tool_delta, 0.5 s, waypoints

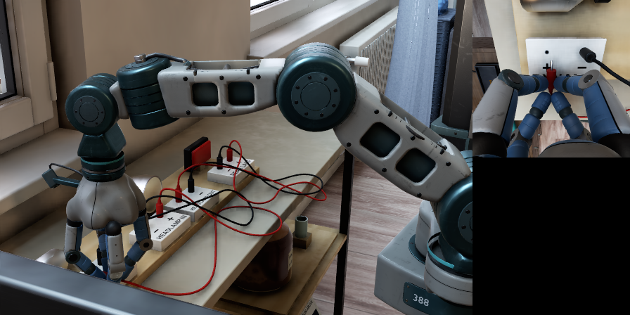R -184 512 823, 0 100 0, 94 0 35, 12, tips 0 -18 157, 18 0 157, 0 13 155, -13 0 155. Base. Camera 576, 0 37 93, 100 0 0

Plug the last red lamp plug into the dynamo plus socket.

R500502507500500500508t500499500i501500500m500507502r494500503 B500500500
